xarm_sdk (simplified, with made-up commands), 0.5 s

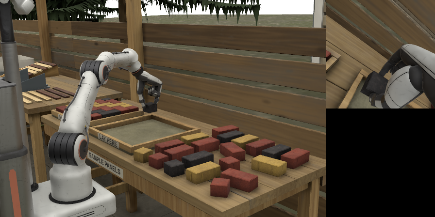R 723 455 114, 0 -1 -100, 100 1 0, 32, tips 21 29 176, 21 102 178, 9 64 89, -14 61 79, -31 60 72. Base. Camera -466 -1337 630, 56 79 -25, 81 -59 -3
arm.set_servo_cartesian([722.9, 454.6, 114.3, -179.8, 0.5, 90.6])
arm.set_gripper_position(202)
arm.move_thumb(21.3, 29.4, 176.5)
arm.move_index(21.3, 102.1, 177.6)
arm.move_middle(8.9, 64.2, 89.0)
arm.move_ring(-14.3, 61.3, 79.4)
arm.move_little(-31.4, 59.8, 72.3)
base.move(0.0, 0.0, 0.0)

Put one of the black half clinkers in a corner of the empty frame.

arm.set_servo_cartesian([723.0, 452.6, 97.4, -179.9, 0.5, 90.5])
arm.set_gripper_position(109)
arm.move_thumb(24.4, 68.2, 165.4)
arm.move_index(26.1, 67.1, 166.7)
arm.move_middle(9.0, 63.5, 88.7)
arm.move_ring(-14.5, 61.6, 79.0)
arm.move_little(-30.9, 59.8, 72.3)
base.move(-0.2, -0.2, 0.0)
